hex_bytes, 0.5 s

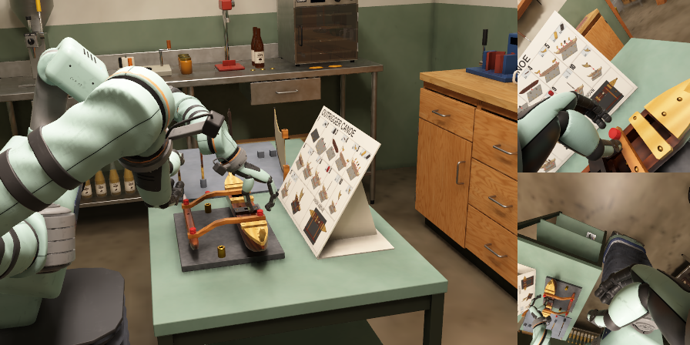R -122 245 731, 16 15 98, -27 96 -10, 20, tips 13 23 105, 20 56 106, 5 56 105. L -22 513 1259, 0 100 0, -98 0 -20, 28, tips 13 -19 105, 20 -59 105, 5 -59 105. Base. Camera 626, -1 32 95, 100 5 0

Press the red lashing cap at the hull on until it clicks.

800800800800800800C0D8008008008008008008008008007FD80286E800800800ACC7FF7E580080080D800800814800800800800
